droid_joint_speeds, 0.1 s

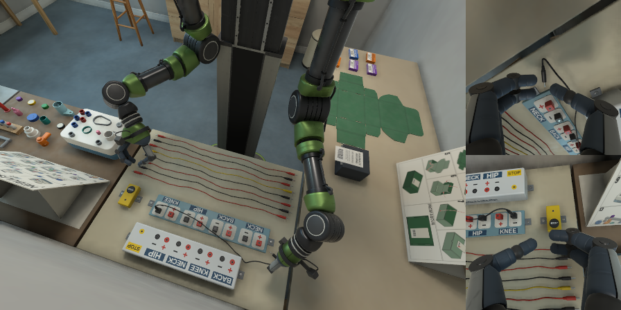R joints 30 -24 115 52 -88 45, 405 -260 142, 58 1 -82, 1 -100 -1, 17, tips 0 -18 129, 12 16 131, -12 17 131. L joints 17 5 80 35 -62 117, 530 296 53, 1 0 -100, 81 -58 1, 18, tips 0 18 129, 12 -17 131, -12 -17 131. Torso joints 773. Base. Camera 664 124 810, -52 -10 -85, -28 96 6

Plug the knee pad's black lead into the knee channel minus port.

[0.00, 0.00, 0.00, 0.00, 0.00, 0.00, 0.87, 0.000, 0.000, 0.000, 0.000, 0.000, 0.000, 0.000, 0.000, 0.000, -0.01, -0.05, -0.09, -0.03, 0.32, 0.24, 0.86, 0.000, 0.000, 0.000, 0.000, 0.025, 0.003, 0.000, 0.015, -0.007, 0.000, 0.000, 0.000, 0.00]
